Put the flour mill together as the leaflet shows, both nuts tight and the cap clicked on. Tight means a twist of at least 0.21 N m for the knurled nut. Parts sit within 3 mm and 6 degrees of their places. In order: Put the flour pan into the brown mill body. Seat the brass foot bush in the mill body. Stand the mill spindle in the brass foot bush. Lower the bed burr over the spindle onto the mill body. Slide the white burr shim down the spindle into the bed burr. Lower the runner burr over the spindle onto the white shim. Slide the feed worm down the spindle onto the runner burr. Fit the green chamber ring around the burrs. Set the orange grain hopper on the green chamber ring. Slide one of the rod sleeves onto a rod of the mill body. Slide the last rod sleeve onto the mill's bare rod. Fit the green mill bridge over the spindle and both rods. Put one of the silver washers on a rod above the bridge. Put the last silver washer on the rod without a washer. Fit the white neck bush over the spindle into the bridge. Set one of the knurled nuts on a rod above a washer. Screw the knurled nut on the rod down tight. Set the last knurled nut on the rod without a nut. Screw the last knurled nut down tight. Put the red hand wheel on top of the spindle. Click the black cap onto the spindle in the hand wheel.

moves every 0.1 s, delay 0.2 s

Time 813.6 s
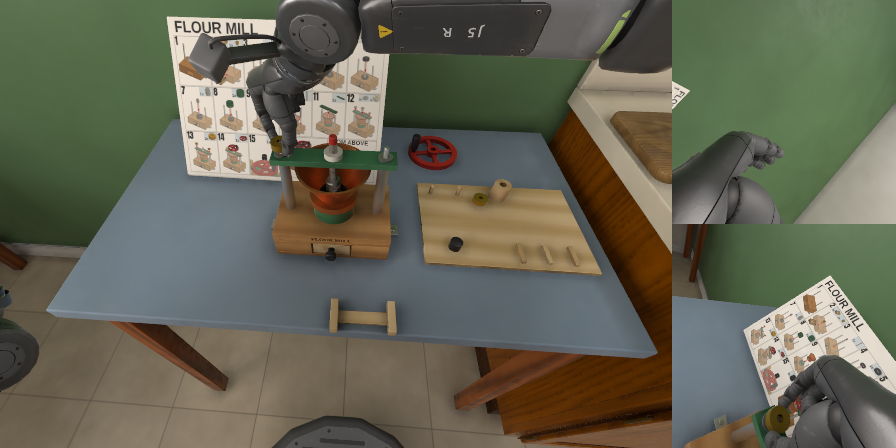C552 R479572344499600500441500581016t515524624i515567625m507545563r490543556l478542550e569517298 L394542300500400500520500402096t515511623i521396625m504395625r488395622l472397603e379591203 E504545

Rt500499500i500503500m500499506r500499503
Rm500500506r500498506l501498506
Rt500499501m500500506r500500504l501499503
R502499499m500500505r500500504
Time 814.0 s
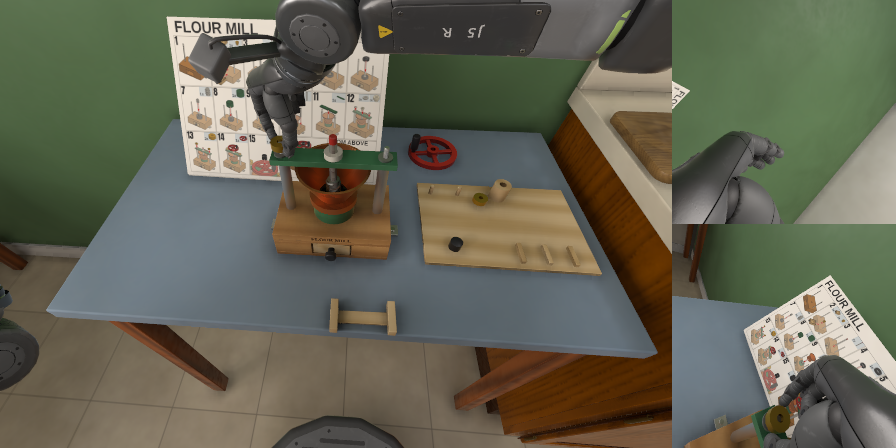C552 R479572344500600500441500581020t515522624i515571625m507544568r490542559l478541553e569517298 L394542300500400500520500402096t515511623i521396625m504395625r488395622l472397603e379591203 E504545

R508499497m500499503r500500502l500500502
R515499495m500500502r500500502
R517499495r500500502
R516500495l501500502
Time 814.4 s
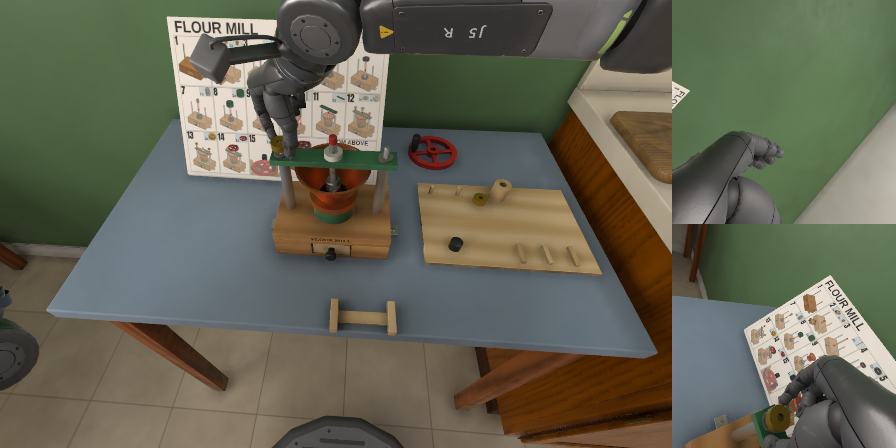C552 R481572344500600500441500581021t515522625i515572625m507543573r490541564l478539557e571517297 L394542300500400500520500402096t515511623i521396625m504395625r488395622l472397603e379591203 E504545

R512500493r500499501
R510500490
R506499488i501494500r500499501
R503499486500500500500i501493500
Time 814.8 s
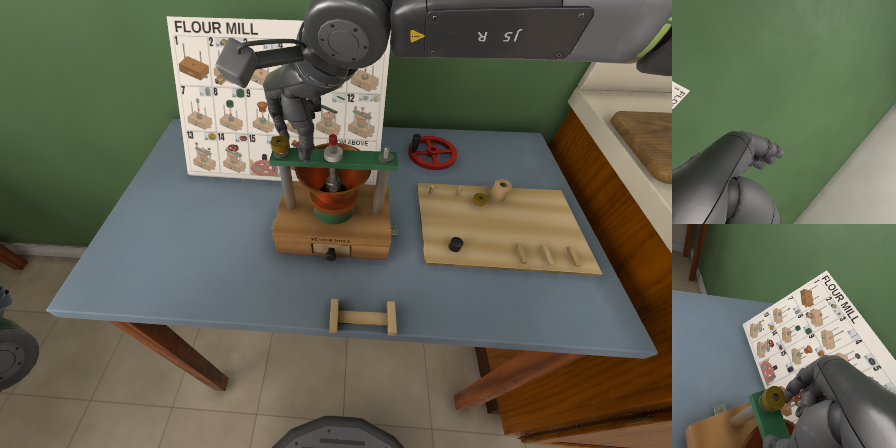C552 R486572342499600500441500581023t515522625i514576626m507544574r490541566l479539559e576516296 L394542300500400500520500402096t515511623i521396625m504395625r488395622l472397603e379591203 E504545

R498499485i502492499
R493499485i502491499
R488500486i502492499
R484500490
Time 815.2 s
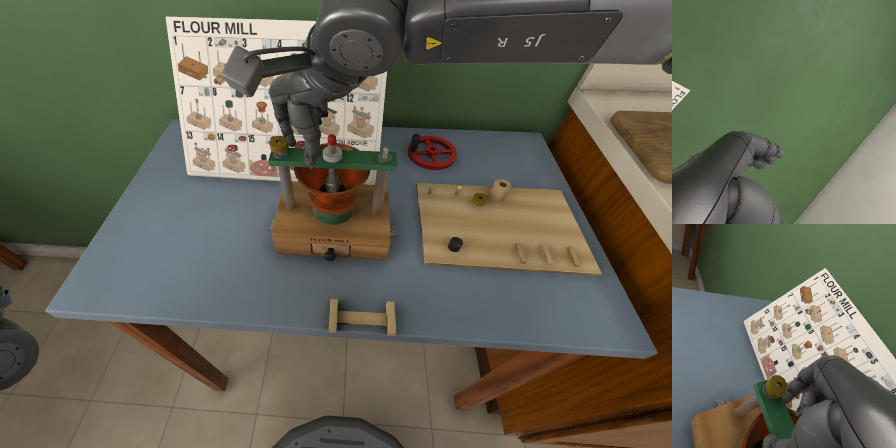C552 R487572338499600500442499582022t515522625i514572625m507544574r490540566l479539559e577515295 L394542300500400500520500402096t515511623i521396625m504395625r488395622l472397603e379591203 E504545

R485500497i501503501
R487500503i501505501
R490500507i500507501
R493501510i499509501
